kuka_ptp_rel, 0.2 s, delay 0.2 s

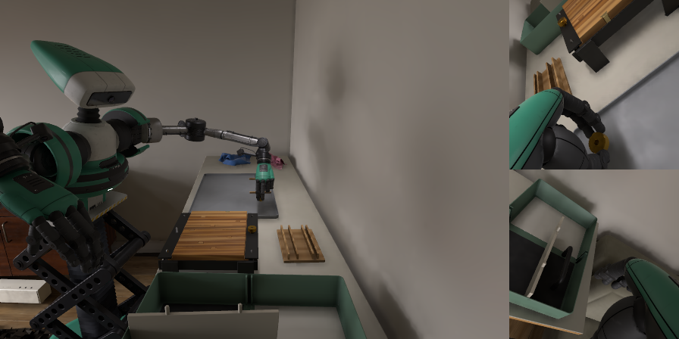R joints 17 65 44 105 71 -106 -2, 401 -523 298, -1 0 -100, 100 -2 -1, 96, tips 15 -12 123, 21 106 124, 4 106 125, -13 107 122, -28 104 102. L joints 93 54 -92 66 126 -70 -78, 581 298 70, 1 0 -100, -17 99 0, 20, tips 15 -28 124, 24 -62 125, 6 -64 125, -10 -41 59, -21 -40 54. Torso joints 205. Base. Camera 767 -884 566, -17 94 -30, 98 18 0

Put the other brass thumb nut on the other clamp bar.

L: PTP_REL {A1 2.36, A2 1.94, A3 1.25, A4 10.56, A5 -2.63, A6 1.75, A7 9.70}
L: GRIP(4.6)
L: SET_thumb({thumb_x 1.1, thumb_y -1.9, thumb_z -0.8})
L: SET_index({index_x -0.3, index_y 0.9, index_z 0.0})
L: SET_ring({ring_x -0.9, ring_y -0.9, ring_z -0.9})
L: SET_little({little_x -0.3, little_y -0.9, little_z -0.9})
